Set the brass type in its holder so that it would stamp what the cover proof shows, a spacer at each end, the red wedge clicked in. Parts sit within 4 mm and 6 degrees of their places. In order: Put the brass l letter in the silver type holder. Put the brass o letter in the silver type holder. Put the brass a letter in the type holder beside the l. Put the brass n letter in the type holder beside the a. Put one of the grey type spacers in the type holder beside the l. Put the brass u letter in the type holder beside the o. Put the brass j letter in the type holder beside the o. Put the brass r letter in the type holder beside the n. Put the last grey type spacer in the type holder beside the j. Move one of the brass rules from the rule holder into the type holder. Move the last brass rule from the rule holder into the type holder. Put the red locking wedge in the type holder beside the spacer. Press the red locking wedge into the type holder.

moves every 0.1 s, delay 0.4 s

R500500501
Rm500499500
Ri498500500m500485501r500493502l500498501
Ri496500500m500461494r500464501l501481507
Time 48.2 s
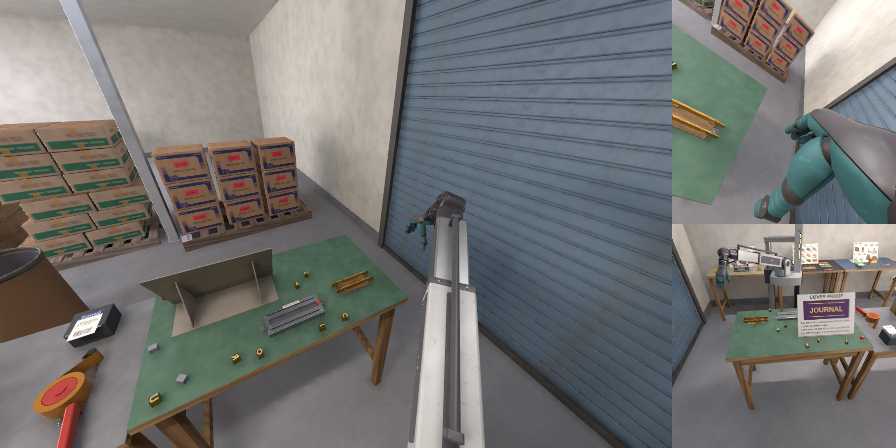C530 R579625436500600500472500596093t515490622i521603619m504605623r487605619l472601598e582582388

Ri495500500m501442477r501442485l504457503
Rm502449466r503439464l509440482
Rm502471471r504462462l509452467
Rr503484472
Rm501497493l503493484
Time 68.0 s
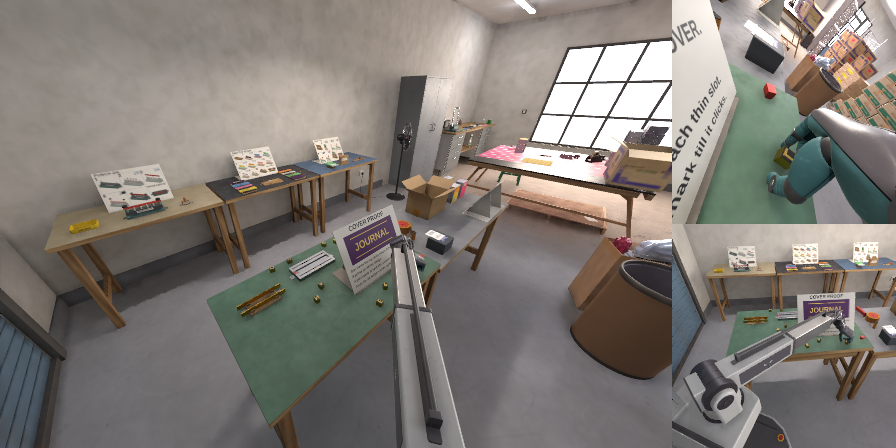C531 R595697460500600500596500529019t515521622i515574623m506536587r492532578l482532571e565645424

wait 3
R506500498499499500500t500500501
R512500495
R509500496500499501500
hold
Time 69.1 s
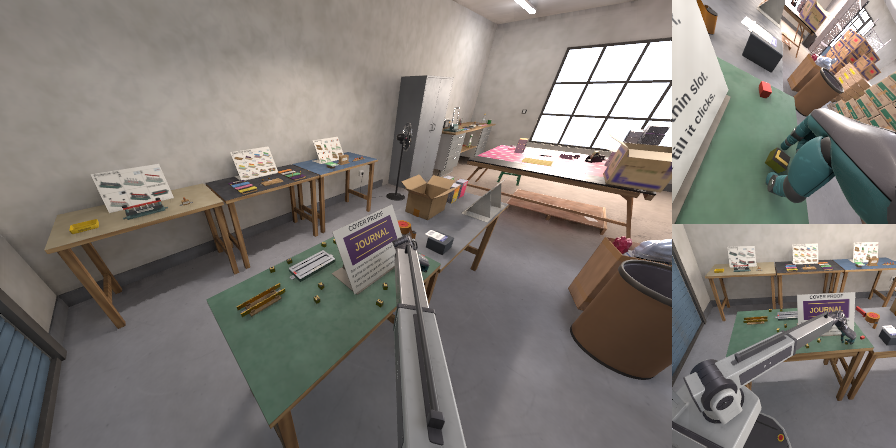C531 R599697458499600500595501531020t515520623i515574623m506536587r492532578l482532571e568644422

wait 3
R500500500t499502500i500492499
Rt500505500i501489499
hold
Rt500504500i500498500
Rt500504500i499500500
Rt500504500i500499500
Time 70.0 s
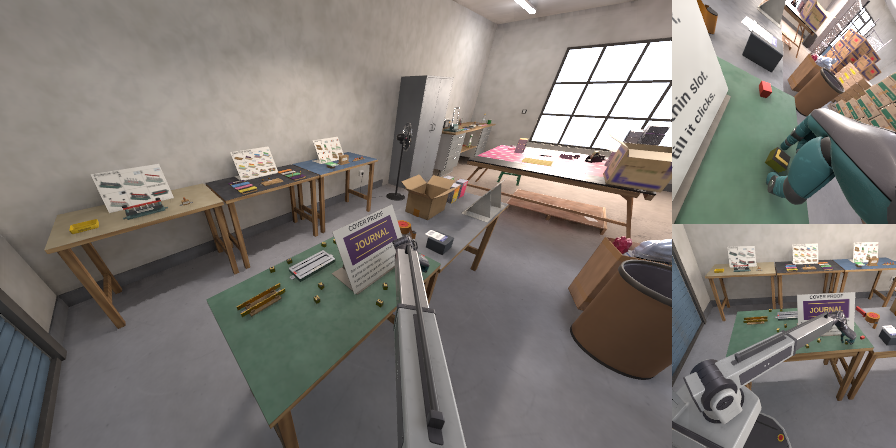C531 R599698458499600500595501531019t515520622i515572623m506536587r492532578l482532571e568645422

Rt500504500i500497500
Rt500505500
Rt500505500i501496499
Rt500505500i501495499
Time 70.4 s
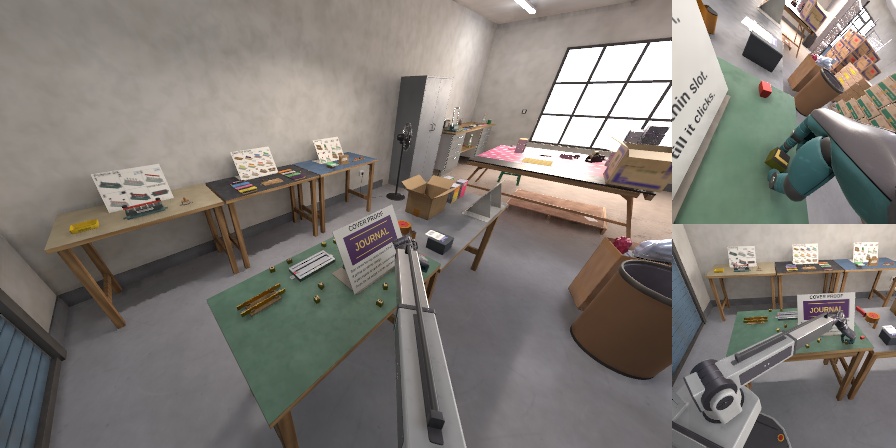C531 R599698458499600500595501531010t515525622i515565623m506536587r492532578l482532571e568645422

Rt500501500i500501500
Rt500507498i500495499m500500498r500499499l501500499
Rt501513496i501489498m500498496r500499496l501499497
Rt501516494i502485496m500498496l502499496
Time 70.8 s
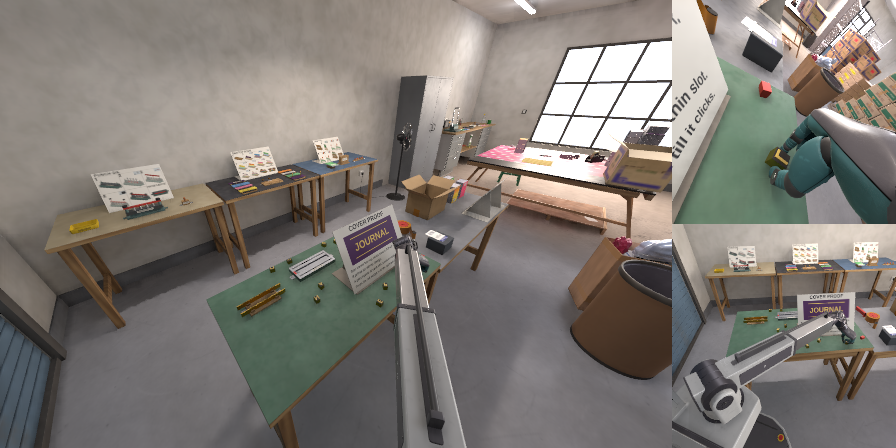C531 R599697458499600500595501531005t515529622i516562622m506536587r492532578l482532571e568645422

Rm500498496r500499496l502499496
Rt502517494i503485495m500498496r500499496l502500496
Rt502516495m500498496r500499496l501499496
Rm500499496r500499496l501499496
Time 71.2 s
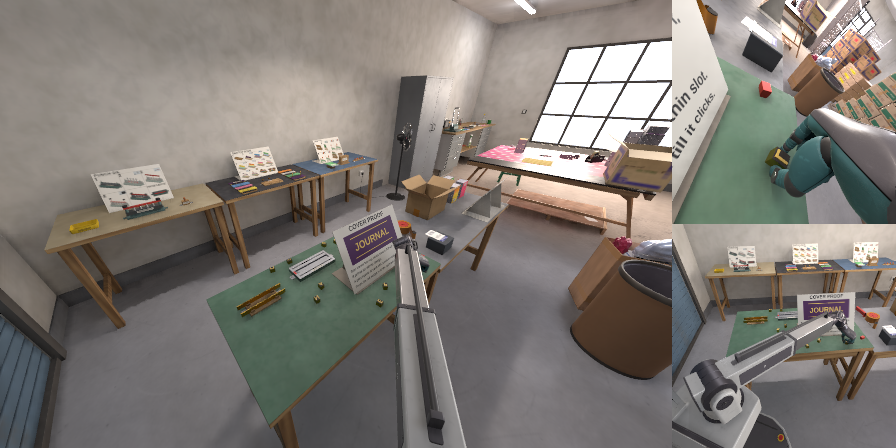C531 R599698458499600500595501531002t515530622i516561622m506535584r492531576l482531569e568645422

Rm500499496r500499496l501499496
R500498500m501499496r500499496
R499488500m501499496r500499496l501500498
R496476499500498499500m500499496r500499496l500501498
R483468492500492500500
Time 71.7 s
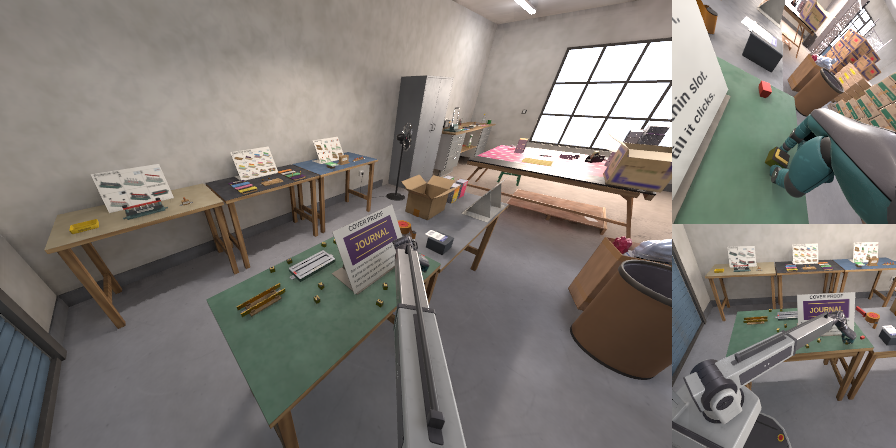C531 R599698458499600500595501531001t515531622i517560622m506532579r492529571l483530563e568645422

R467469484500485500500m500500497r500500497l500501499
R455480479500478500500
R449493476499475500500
R445498474500474500500t503516495i501485496m500501498r499501498l501500500
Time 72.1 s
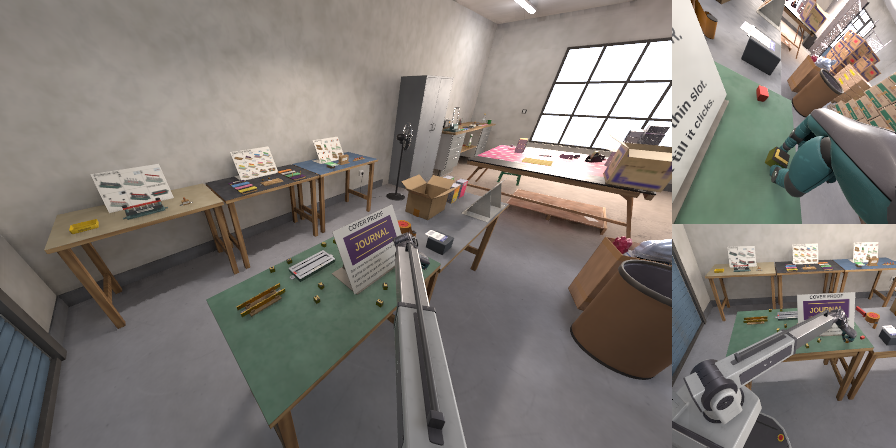C531 R598692458500600500595500532000t515531622i517560622m507531574r492528567l483530559e567640421

R445499474500473500500
R446500475500473501500
R449501477499475501500
R461503481499481501500
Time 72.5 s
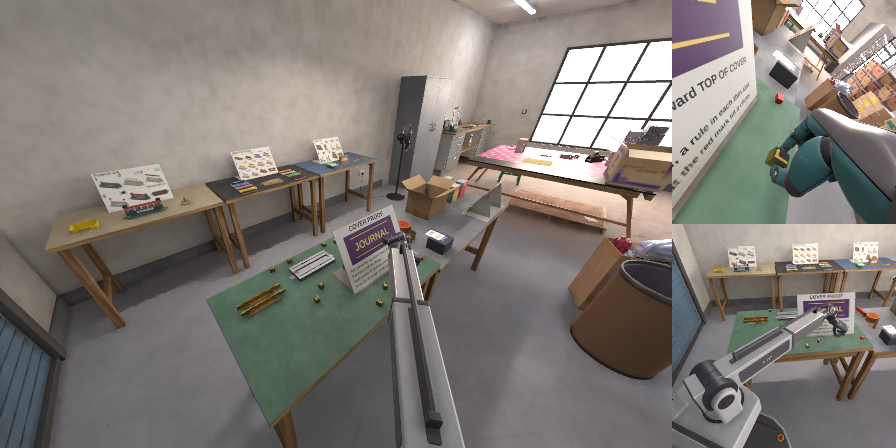C531 R580684450500600499581500558000t515531622i517560622m507531571r492528565l483531557e556632406

R473506488500487501500
R487505495500493501500
R496502499
hold
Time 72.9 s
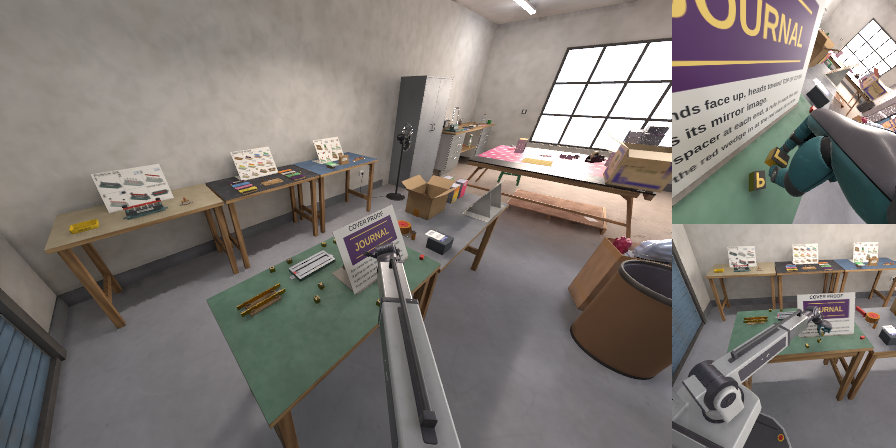C531 R557683439501600499553500585001t516530622i516560622m507532570r492529565l483531557e543632388

hold
B499501499
B498505494
B495510488
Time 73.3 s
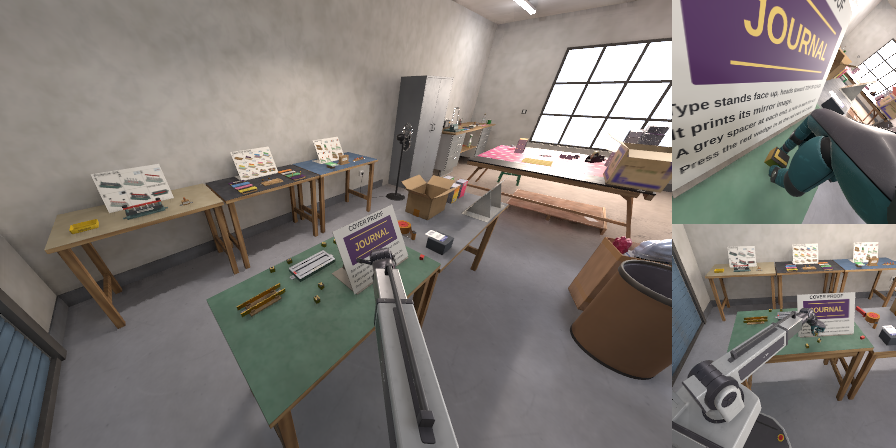C531 R550685435501600500542500591001t516530622i516560622m507532570r492529565l483531557e540634384

B492516481
B490521475
B488526469
B485531463
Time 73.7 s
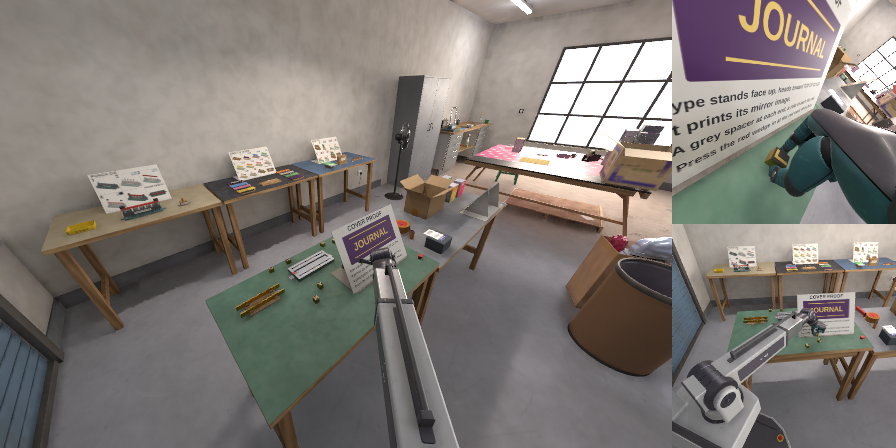C531 R550685435500600499542501591001t516530622i516560622m507532570r492529565l483531557e539634384

B483535457
B482539452
B480543448
R499500500 B479547445
